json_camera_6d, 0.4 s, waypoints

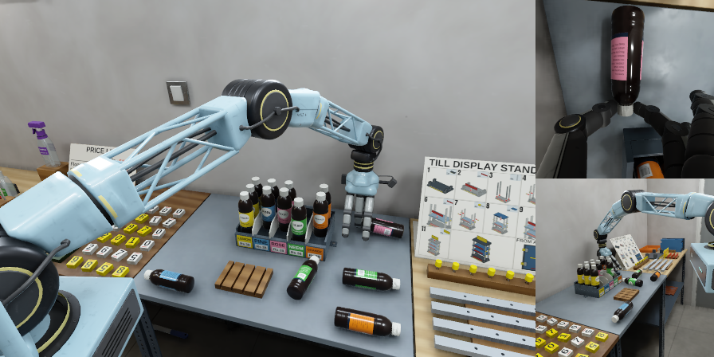R 304 133 1137, 4 92 38, -35 37 -86, 22, tips 0 -23 176, 30 110 168, 0 22 178, -30 110 168. Base. Camera 717, -6 -88 -47
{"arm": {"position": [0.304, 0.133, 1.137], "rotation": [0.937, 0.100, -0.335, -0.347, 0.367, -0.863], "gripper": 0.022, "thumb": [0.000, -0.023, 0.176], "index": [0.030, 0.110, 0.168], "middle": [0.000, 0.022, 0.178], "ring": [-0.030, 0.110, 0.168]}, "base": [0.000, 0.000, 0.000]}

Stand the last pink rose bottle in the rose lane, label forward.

{"arm": {"position": [0.305, 0.068, 1.101], "rotation": [0.921, -0.042, -0.386, -0.344, 0.374, -0.861], "gripper": 0.007, "thumb": [0.000, -0.015, 0.173], "index": [0.030, 0.097, 0.175], "middle": [0.000, 0.010, 0.174], "ring": [-0.030, 0.097, 0.175]}, "base": [0.000, 0.000, 0.001]}
